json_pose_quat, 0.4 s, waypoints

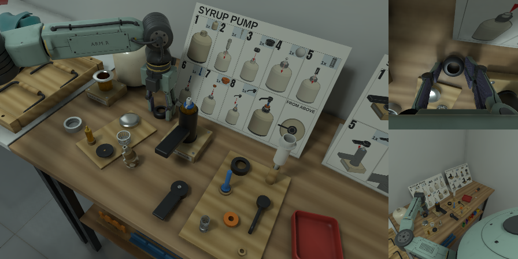R 820 5 21, 0 0 -100, 26 -97 0, 51. Camera 384 -428 589, 56 39 -73, 62 -78 5
{"arm": {"position": [0.820, 0.005, 0.021], "rotation": [0.000, 0.991, 0.132, -0.002], "gripper": 0.051}}

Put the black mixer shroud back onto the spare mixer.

{"arm": {"position": [0.819, 0.005, 0.021], "gripper": 0.037}}
